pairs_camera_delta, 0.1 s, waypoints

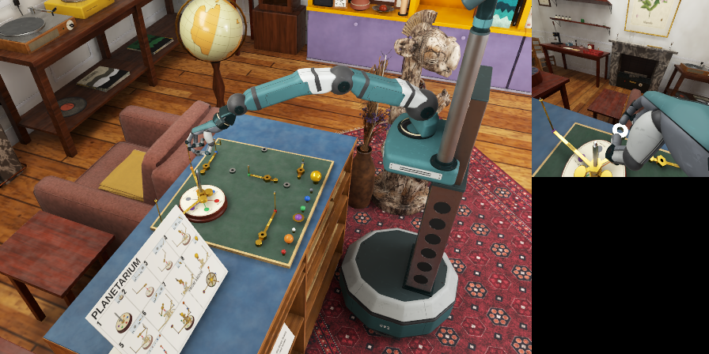R -243 -79 1636, -20 96 21, -89 -27 37, 11, tips 18 29 107, 18 64 108, 7 45 63. Base. Camera 1241, -4 -75 -66

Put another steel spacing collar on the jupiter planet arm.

position x=-3 y=+22 z=-9 rotation rx=-0.2 ry=-1.3 rz=-0.6 grip=-11 thumb thumb_x=+0 thumb_y=+3 thumb_z=-2 index index_x=+1 index_y=-5 index_z=-3 middle middle_x=+0 middle_y=+0 middle_z=+0 | base forward=+0 left=+0 turn_left=+0.0
